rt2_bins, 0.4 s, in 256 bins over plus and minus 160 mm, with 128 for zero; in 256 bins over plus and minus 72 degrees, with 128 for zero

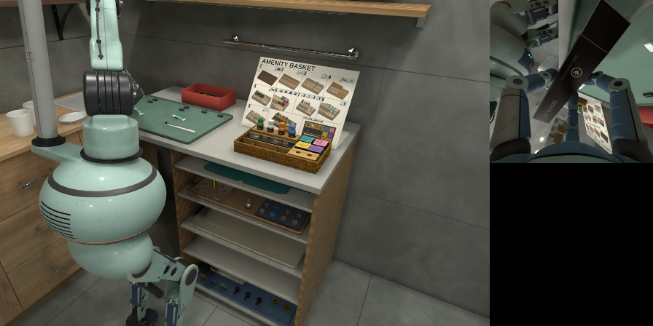R 316 309 928, -21 -59 -78, 96 -29 -4, 38, tips 0 -32 146, 19 15 144, -19 15 145. Base. Camera -613 -718 1390, 77 40 -50, 47 -88 2

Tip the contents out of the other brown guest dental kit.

0 129 104 133 137 126 127 213 128 128 128 128 128 128 128 128 128 128 128 128
